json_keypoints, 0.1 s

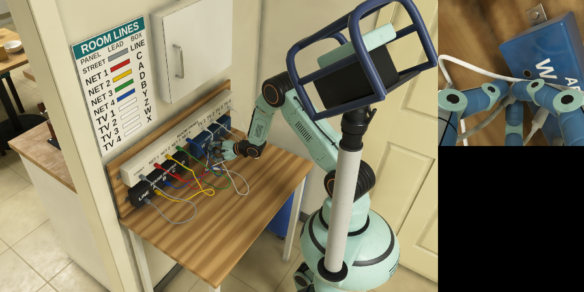R 616 -93 75, 85 10 -52, 36 -82 43, 9, tips 0 -11 147, 8 5 146, -11 11 147. Base. Camera -186 913 1200, 46 -61 -64, -80 -60 -1
{"arm": {"points": [513.7, -105.2, 137.6, 610.4, -81.3, 69.1, 620.7, -104.8, 81.5], "thumb": [0.0, -11.4, 147.3], "index": [8.4, 5.1, 145.8], "middle": [-11.4, 10.7, 146.7]}, "base": [0.0, 0.0, 0.000]}

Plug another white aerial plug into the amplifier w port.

{"arm": {"points": [507.3, -105.0, 138.6, 605.5, -84.6, 72.0, 612.8, -101.1, 80.7], "thumb": [0.0, -2.6, 143.4], "index": [5.3, 4.3, 144.6], "middle": [-3.5, -0.4, 140.6]}}
